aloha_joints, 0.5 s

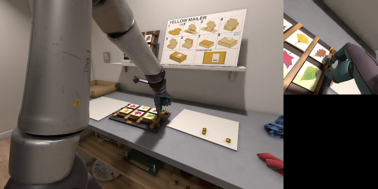R joints -6 16 4 107 2 20 -4, 551 109 881, 0 0 -100, 97 22 0, 3, tips 15 33 124, 16 58 126, 6 45 63, -10 43 56, -22 42 51. Torso joints 529. Base. Camera 46 -220 1153, 71 64 -30, 67 -75 -1
[-0.108, 0.278, 0.078, 1.874, 0.031, 0.346, -0.074, 0.03, 0.015, 0.033, 0.124, 0.016, 0.058, 0.126, 0.006, 0.045, 0.063, -0.010, 0.043, 0.056, -0.022, 0.042, 0.051, 0.529, 0.000, 0.000, 0.000]

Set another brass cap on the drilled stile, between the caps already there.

[-0.094, 0.296, 0.085, 1.888, 0.040, 0.314, -0.089, 0.00, 0.017, 0.045, 0.120, 0.018, 0.046, 0.122, 0.006, 0.045, 0.063, -0.010, 0.043, 0.056, -0.021, 0.041, 0.051, 0.529, 0.000, 0.000, 0.000]
